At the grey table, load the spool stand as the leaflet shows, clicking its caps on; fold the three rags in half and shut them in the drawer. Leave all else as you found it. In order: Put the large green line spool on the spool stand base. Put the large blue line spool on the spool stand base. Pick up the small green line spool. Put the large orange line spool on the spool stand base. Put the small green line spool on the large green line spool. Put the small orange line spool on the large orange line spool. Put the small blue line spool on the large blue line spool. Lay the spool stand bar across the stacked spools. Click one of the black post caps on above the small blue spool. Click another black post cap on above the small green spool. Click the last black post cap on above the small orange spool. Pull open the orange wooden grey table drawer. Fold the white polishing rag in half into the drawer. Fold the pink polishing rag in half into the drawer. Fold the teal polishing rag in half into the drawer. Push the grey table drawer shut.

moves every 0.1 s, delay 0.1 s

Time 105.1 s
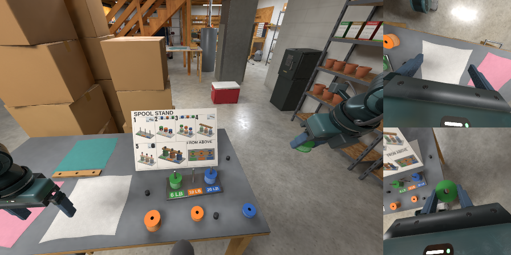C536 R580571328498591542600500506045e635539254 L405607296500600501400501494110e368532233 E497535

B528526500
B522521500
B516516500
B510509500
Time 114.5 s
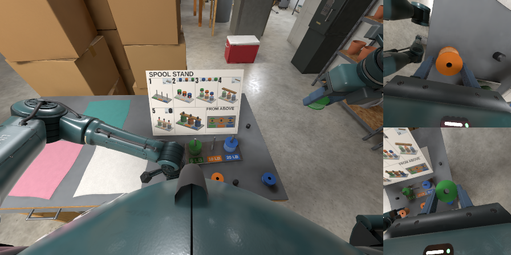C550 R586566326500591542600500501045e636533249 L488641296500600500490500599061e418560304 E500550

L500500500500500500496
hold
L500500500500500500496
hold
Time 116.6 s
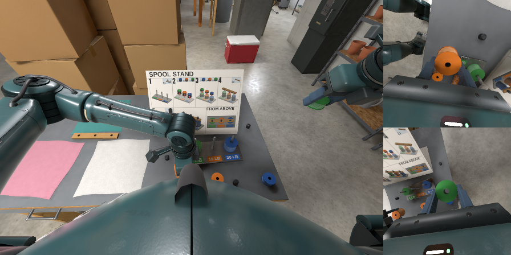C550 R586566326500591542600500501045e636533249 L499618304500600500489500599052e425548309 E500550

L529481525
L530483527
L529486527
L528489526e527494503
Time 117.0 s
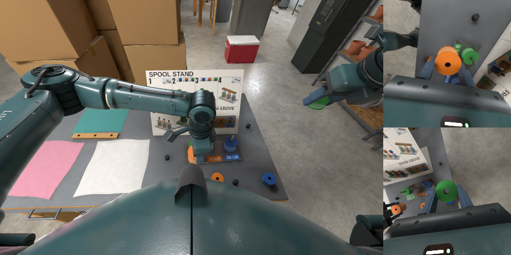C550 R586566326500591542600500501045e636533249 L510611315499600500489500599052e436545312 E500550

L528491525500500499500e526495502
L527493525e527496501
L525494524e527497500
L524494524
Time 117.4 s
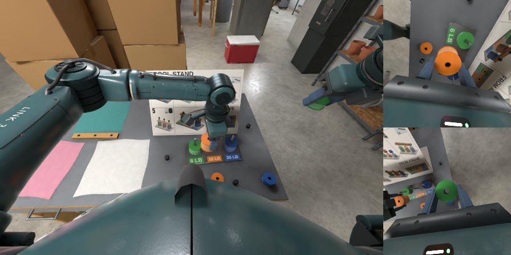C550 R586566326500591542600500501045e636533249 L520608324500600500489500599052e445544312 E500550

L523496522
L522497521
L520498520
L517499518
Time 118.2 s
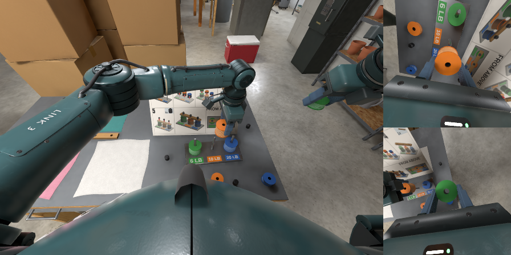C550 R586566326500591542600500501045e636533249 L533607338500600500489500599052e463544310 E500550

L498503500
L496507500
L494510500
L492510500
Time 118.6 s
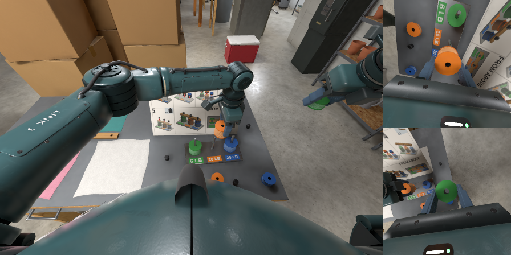C550 R586566326500591542600500501045e636533249 L532609338500600500489500599052e462545310 E500550

L492511500
L492511500499501500500
L493511500
L494508501
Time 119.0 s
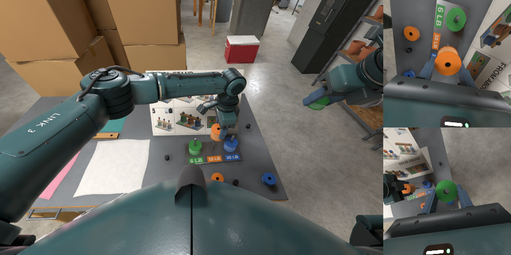C550 R586566326500591542600500501045e636533249 L528614338500600499490501600052e459548311 E500550

L497505500
hold
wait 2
L499500500
L499502500
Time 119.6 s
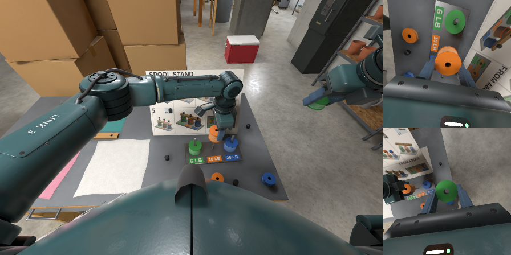C550 R586566326500591542600500501045e636533249 L528615338500600500490500600052e458548311 E500550

L499503500
L499504500
L500505500
L500506500
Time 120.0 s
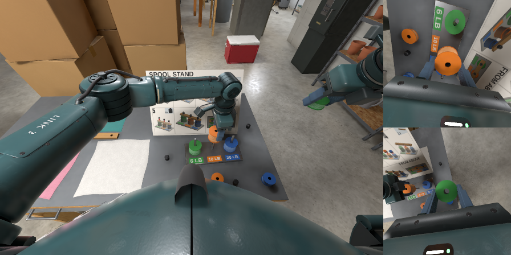C550 R586566326500591542600500501045e636533249 L527616338500600500490500600052e458549311 E500550

L500506500
L500506500
L500510500e501503499
L500514500e503504499
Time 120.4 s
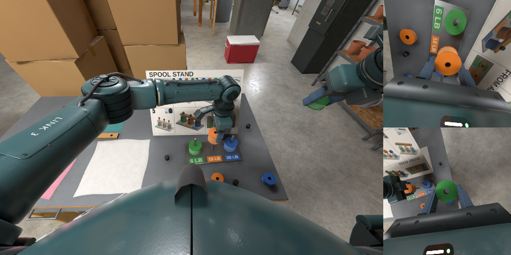C550 R586566326500591542600500501045e636533249 L527619338500600499490501600052e458550310 E500550

L500517500
L501517500
L500517500
L500516500
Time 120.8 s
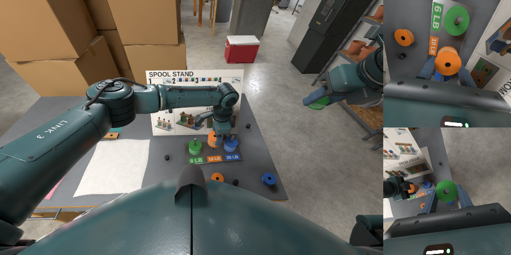C550 R586566326500591542600500501045e636533249 L527625338500600499490501600052e460553310 E500550

L500516500
L500516500
L500517500
L500516500
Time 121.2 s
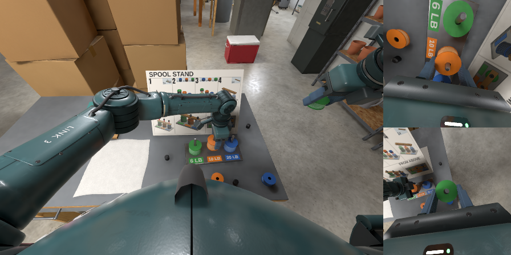C550 R586566326500591542600500501045e636533249 L527632338500600499490501600052e461557308 E500550

L500513500
L500509500
L500505500
L500503500
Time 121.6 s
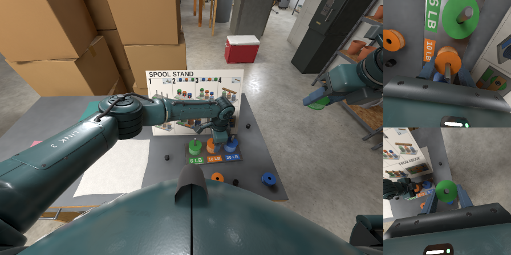C550 R586566326500591542600500501045e636533249 L527638338500600500490500600052e462560307 E500550

hold
hold
L500502500500500500527
hold
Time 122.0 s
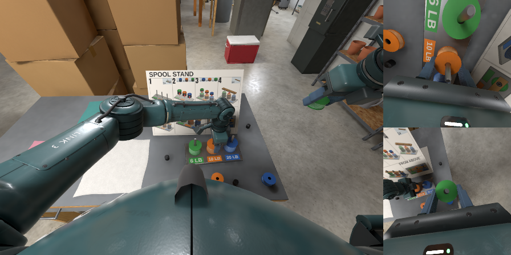C550 R586566326500591542600500501045e636533249 L527638338500600500490500600053e463561307 E500550

hold
hold
hold
hold
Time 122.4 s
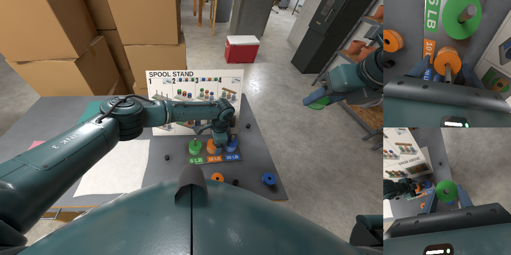C550 R586566326500591542600500501045e636533249 L527639338500600500490500600079e463561307 E500550

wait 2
L500489501
L500478501
L499471500e493482507
L499472499e493483506
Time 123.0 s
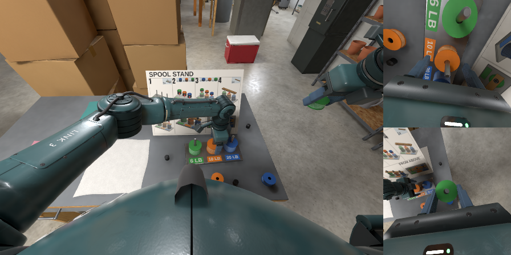C550 R586566326500591542600500501045e636533249 L527633338500600500490500600079e461557308 E500550

L500473500500499500500e495483505
L500474500
L500474500
L499476500
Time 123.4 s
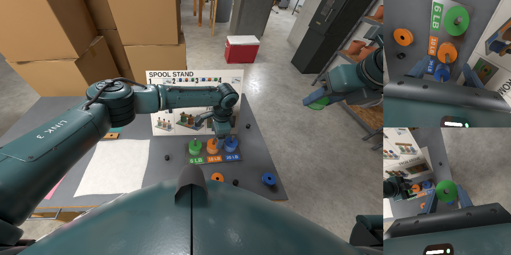C550 R586566326500591542600500501045e636533249 L527623338500600500489500599079e459552310 E500550

L500478500
R499500500 L499481500
R495503500 L495483500
R491507499 L489484500
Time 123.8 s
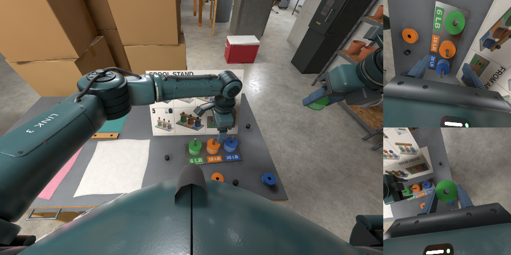C550 R585566326500591542600500501045e636533250 L527613338500600500489500599079e457547311 E500550

R488509499 L481485500
R486509499 L473487500
R486509499 L466488500e466489503
R486510499 L462490500
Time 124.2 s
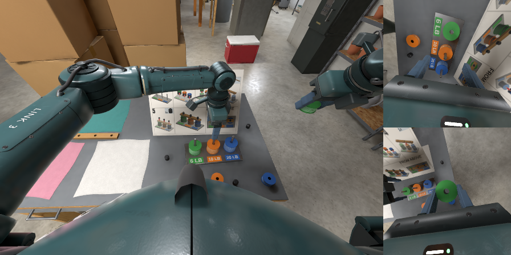C550 R580570326500591542600500501045e635533253 L518607338500600500489500599079e446543313 E500550

R485511499 L461492499
R484511499 L461495499
R484512499 L463498500500501500500
R483512499 L465500501
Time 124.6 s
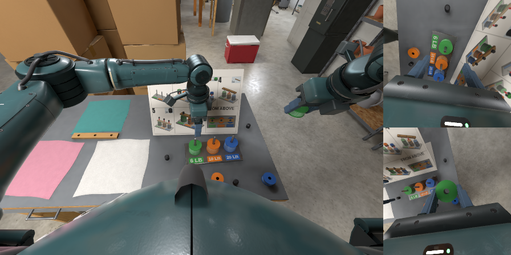C550 R574574325500591542600500500045e634533258 L502604337500600500489500599079e430541311 E500550

R483512499 L466500501500502500500
R483513499 L465500501e472497492
R482514500 L464500502500502501500e470494490
R481514500 L464500502
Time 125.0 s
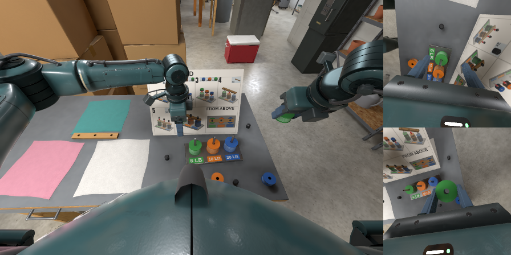C550 R568579325500591542600500500045e632534263 L489604338501600500491500600079e420541309 E500550

R481515499 L463501502499502500500
R481514499500500501500 L464500503
R481515499e492500517 L463500503500501500500
R481514500 L464500503500502501500
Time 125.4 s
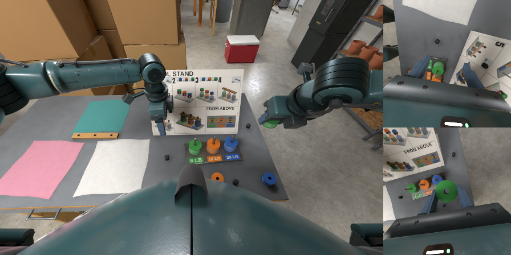C550 R559585325500591542600500500045e628535272 L472604339501600500494500600079e405539302 E500550

R480514500 L463500503
R479515500 L463500504500501500500
R479514500 L464500504500501500500
R480514499 L464500504500502500500e480495484
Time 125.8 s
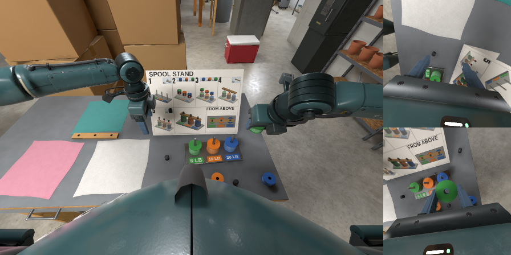C550 R552591325500591542600500500045e624536279 L459604340500600500496500600079e398539297 E500550

R480513499 L465500504500502500500
R479513500 L465500505
R479512500 L467500504500501500500
R479512500 L467501504500501500497
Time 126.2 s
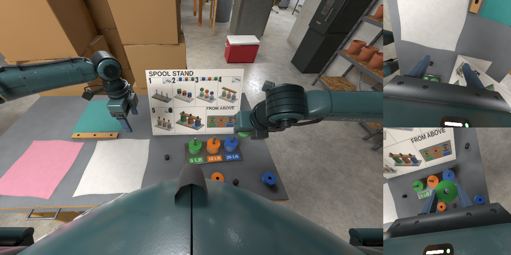C550 R543596325500591543600500500045e617539287 L444603342500600500498500600079e390538290 E500550

R479511500 L468501505
R479510500 L468502506
R479510500e480505516 L469503506
R480510500e480503515 L470503506500500500497
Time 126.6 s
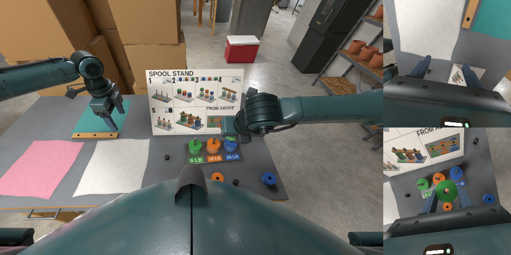C550 R534601325500590543600500500045e607543296 L429604344500600500499500600076e384538283 E500550

R480510500 L471504507
R480509500 L471505507
R480508500 L472505508
R481508501 L473505508500500500497
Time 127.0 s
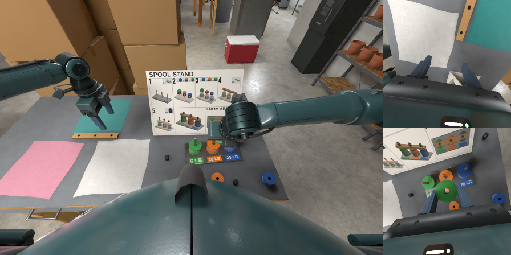C550 R526605324500590543600500500045e601545301 L418606346500600500499500600073e382539281 E500550

R481508501 L474505508
R482507500 L475505508
R483506500 L476505508
R483506501 L477505508500499500497
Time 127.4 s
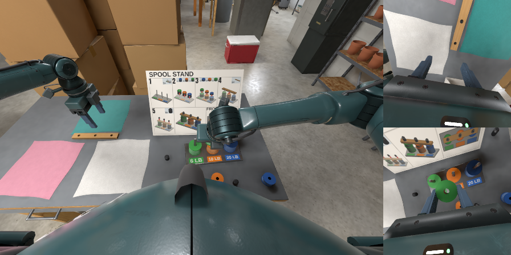C550 R518609325500590543600500500045e591549305 L406609350500600500499500600070e381541280 E500550

R484506501 L478505507
R485506500 L479505507500500500500
R486505500 L480505507e502500503
R486504500 L482504507e503499505
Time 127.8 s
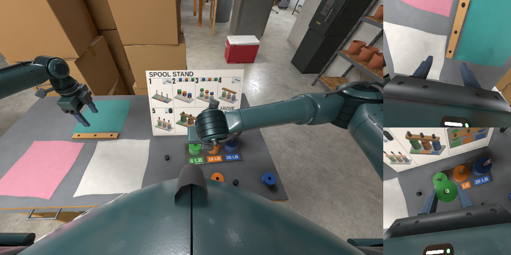C550 R512611325500590543600500500045e586551307 L397610352500600500499500600067e382542280 E500550

R491502500 L488502504
hold
hold
hold
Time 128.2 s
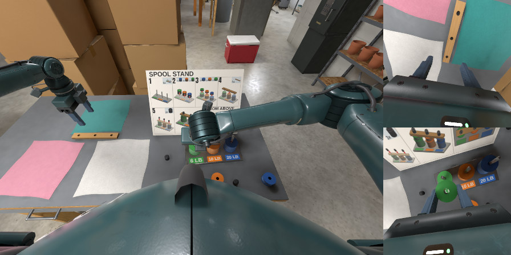C550 R508612325500590543600500500045e583552308 L392611354500600500499500600067e383541281 E500550

R499503507499499500500
R497506514e497498501
R496509518
R495510518
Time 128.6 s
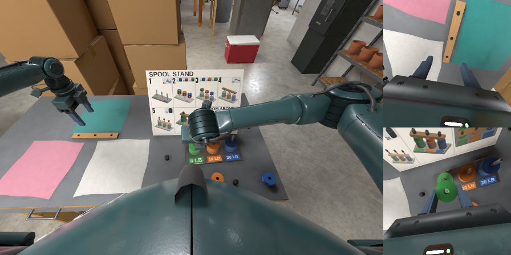C550 R508613327499591542600500501045e582552308 L392611354500600500499500600067e382541281 E500550

R496512516
R497511513
R498507508
hold
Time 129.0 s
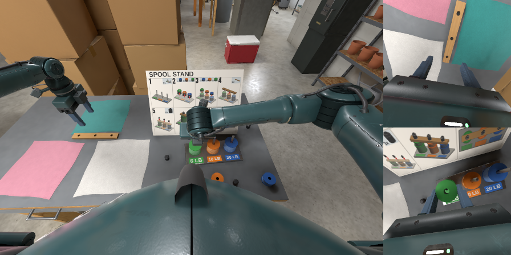C550 R506619335499591542600500501045e580554309 L392612354500600500499500600067e382541281 E500550

hold
hold
R500501499
R500502499
R500504499
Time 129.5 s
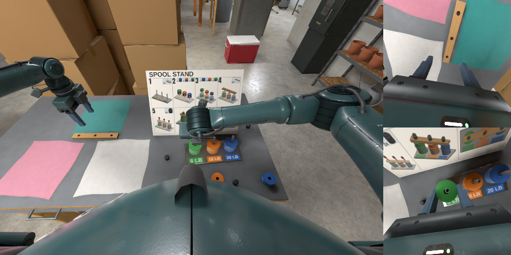C550 R506619335499591542600500501045e580554309 L392612354500600500499500600067e382541281 E500550

R500504500
R500505500
R500506500
R500506500
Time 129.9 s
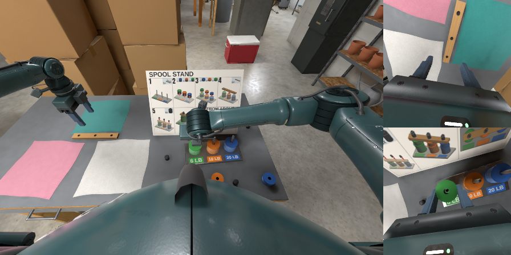C550 R506621335499591542600500501045e580555308 L392612354500600500499500600067e382541281 E500550

R500507500
R500510500
R500515500
R500516500
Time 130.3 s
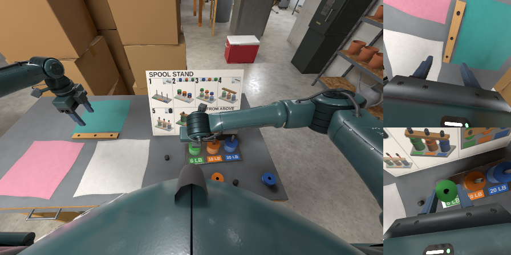C550 R506624335499591542600500501045e579557308 L392612354500600500499500600067e382541281 E500550

R500516500
R500514500
R500511500
R500507499
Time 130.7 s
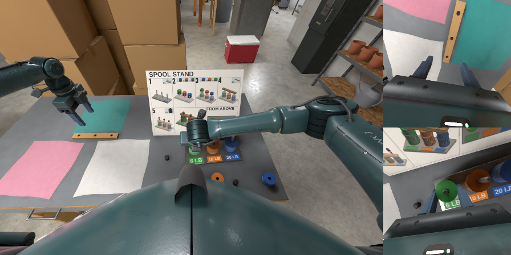C550 R506630335499591542600500501045e579560307 L392612354500600500499500600067e382541281 E500550

R500504500
hold
hold
hold
R500501500500500500522
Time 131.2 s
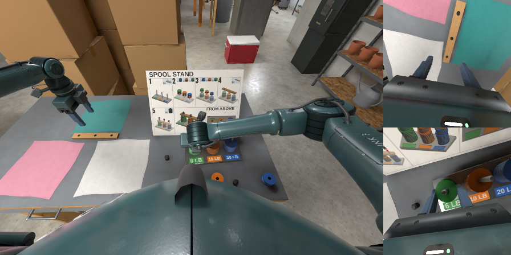C550 R506632335499591542600500501045e578561307 L392612354500600500499500600067e382541281 E500550

hold
hold
hold
hold
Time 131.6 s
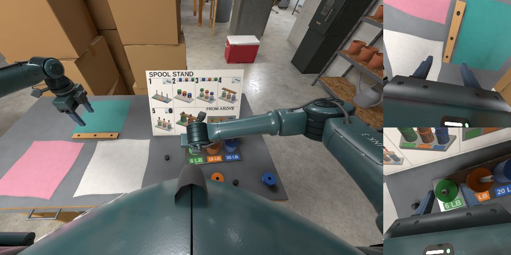C550 R506632335499591542600500501067e578562307 L392612354500600500499500600067e382541281 E500550

hold
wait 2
R500485500e501490503
R500471499e502482505
R499465498
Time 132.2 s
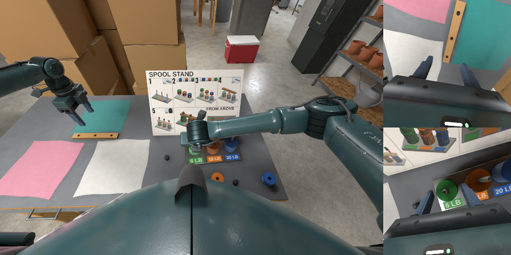C550 R506626334499591542600500501067e579558308 L392612354500600500499500600067e382541281 E500550

R500469495
R504478490499500500500
R509489484498500499503
R517496473496501500500
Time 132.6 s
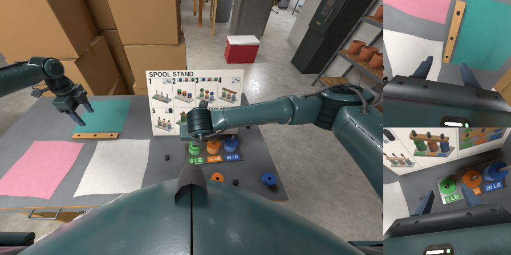C550 R507617332499591541600500501067e581554308 L392612354500600500499500600067e383541281 E500550

R524498463495501500500
R527500460495500500500
R526502462496500500500e524498490
R523508467e520502490
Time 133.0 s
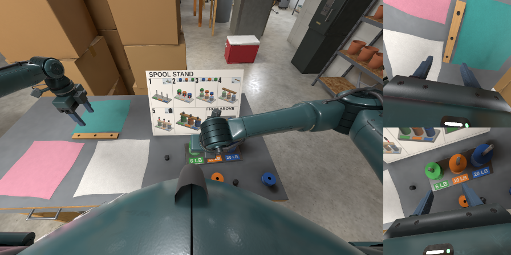C550 R517617315499594535600500501070e592554304 L392612354500600500499500600067e382541281 E500550

R519516472499500499503
R516524476
R514528480
R512529483
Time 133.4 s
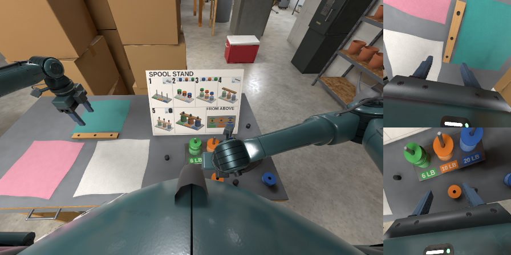C550 R524623306500594534600500501073e596557301 L392611354500600500499500600067e382541281 E500550

R509527486
R505517491
hold
hold
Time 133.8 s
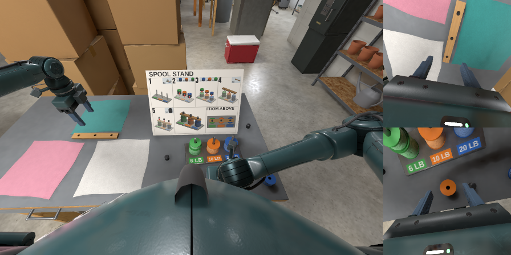C550 R527632301500594534600500501073e599563297 L392611354500600500499500600067e382541281 E500550

R500500500
R500501500
R500506501
R501511501500500500497
R501515501e499504499
R500518500e499505499
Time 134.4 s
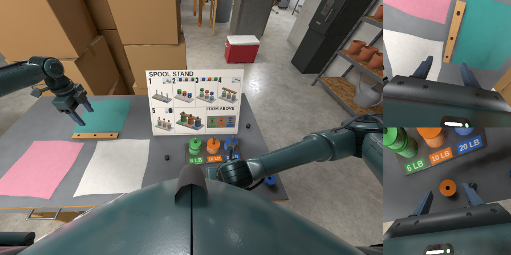C550 R527635301500594534600500501070e599564297 L392611354500600500499500600067e382541281 E500550

R500518501
R500519500
R501516501
R500514500
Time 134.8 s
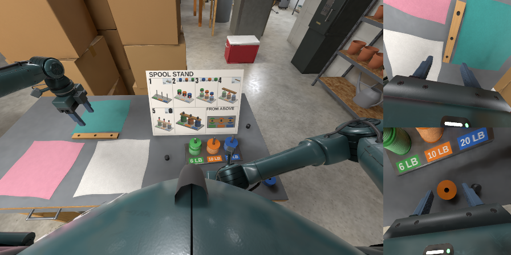C550 R527643301500594534600500501070e597568296 L392612354500600500499500600067e382541281 E500550

R500508501
hold
hold
R500500500500500501496
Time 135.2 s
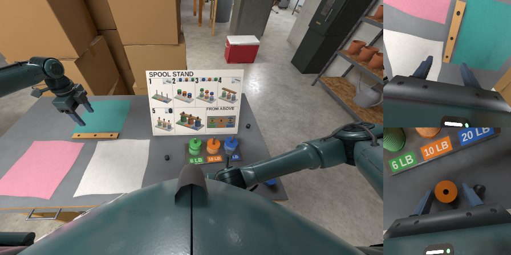C550 R527646302500594534600500501070e597569295 L392612354500600500499500600067e382541281 E500550

hold
R500500500500500500496
hold
R500500500499500500496
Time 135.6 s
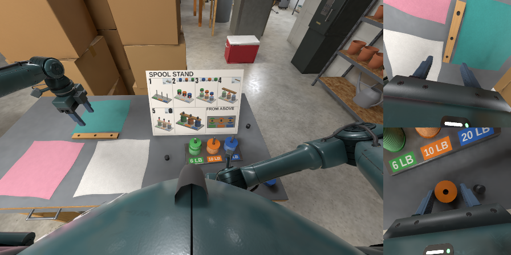C550 R527646302500594534600500501062e597569295 L392612354500600500499500600067e382541281 E500550

hold
R500500500500500500496
hold
R500500500500500500496
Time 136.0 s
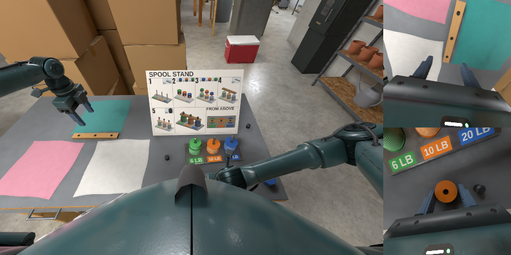C550 R527646302500594534600500501054e597569295 L392612354500600500499500600067e382541281 E500550

hold
R500500500500500500496
hold
R500500500500500500496
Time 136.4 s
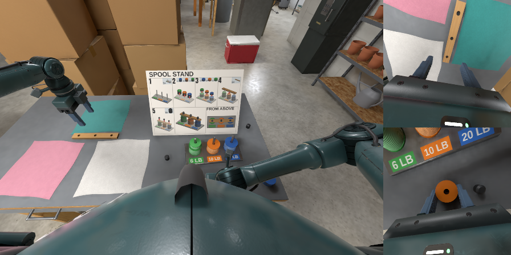C550 R527646302500594534600500501046e598569295 L392612354500600500499500600067e382541281 E500550

hold
R500500500500500500496
hold
R500500500500500500505
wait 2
R500491500
R500481501
R500474503e503485505
